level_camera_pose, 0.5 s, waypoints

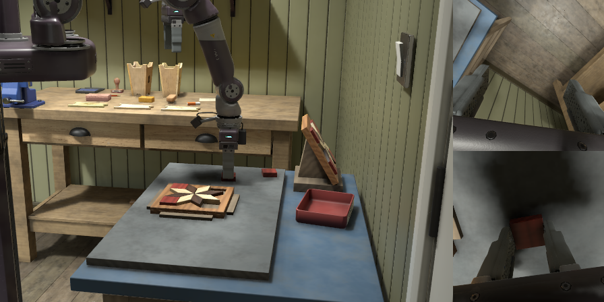R 11 446 1398, 0 100 1, 2 -1 100, 38. L -166 145 1721, 0 100 0, -32 0 95, 94. Base. Camera 488, 0 27 96, 100 -1 0
R503611600500600501502499600038 L459536680500600500468500595094 B500500500

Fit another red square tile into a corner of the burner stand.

R500602587500600500506500600034 L458536680
